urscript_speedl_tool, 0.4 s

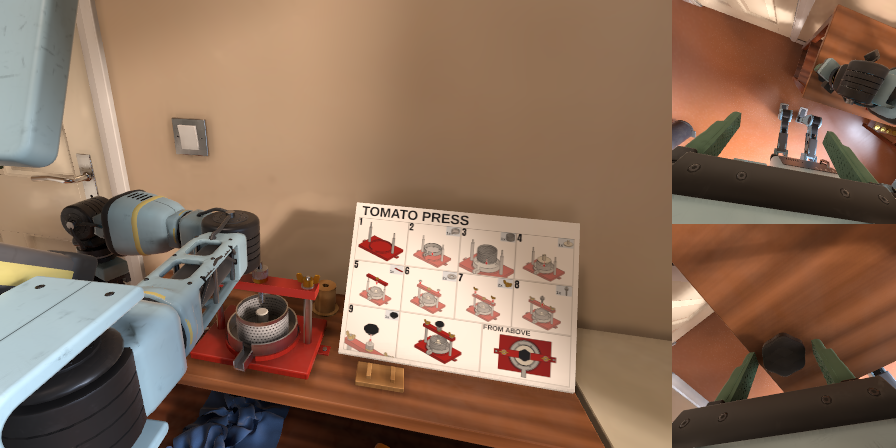R -468 460 634, 0 100 0, 85 0 -52, 72. L -615 134 572, 0 100 0, 99 0 -12, 110. Base. Camera 484, 1 36 93, 100 -4 0

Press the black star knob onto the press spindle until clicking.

speedl(in_tool([0.000, -0.001, 0.002, 0.00, 0.00, 0.00]), a=5) # right
rq_move(181) # right
speedl(in_tool([0.000, 0.000, 0.000, 0.00, 0.00, 0.00]), a=5) # left
rq_move(0) # left
set_base([0.000, 0.000, 0.000])
